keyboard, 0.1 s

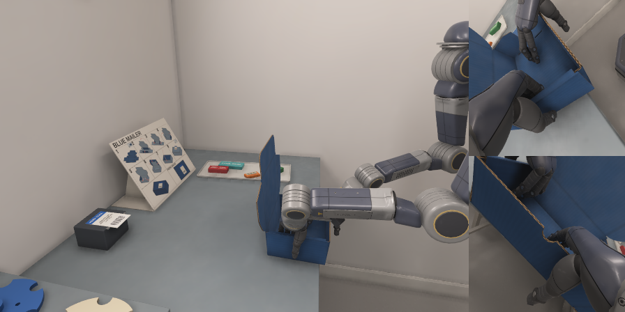R 268 583 850, -17 99 1, -99 -17 0, 96, tips 15 -12 123, 21 106 124, 4 109 125, -12 107 122, -28 105 102. L 161 564 718, -10 99 -4, -27 -7 -96, 5, tips 16 -33 124, 22 -54 126, 4 -54 126, -12 -61 121, -28 -60 109. Base. Camera 1388, -1 35 94, 100 3 0

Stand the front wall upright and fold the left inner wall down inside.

R> r1 s1 l1 L> x5 ring 0 -1 0
